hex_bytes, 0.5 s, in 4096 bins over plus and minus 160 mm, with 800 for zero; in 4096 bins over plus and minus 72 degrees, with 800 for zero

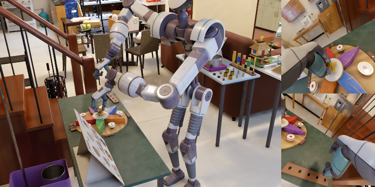R -333 855 2063, 0 100 -1, -93 0 -36, 23, tips 24 28 133, 25 89 135, 8 55 93. L -307 915 1680, 1 100 -1, 88 0 47, 20, tips 22 -39 153, 30 -80 154, 6 -79 154. Camera 1819, -1 43 90, 100 3 0

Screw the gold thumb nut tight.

801800800800800800CE58008008008008008008008008007DB82380B7F77F9D4DF658067C67F67F88297F37F981D7F8
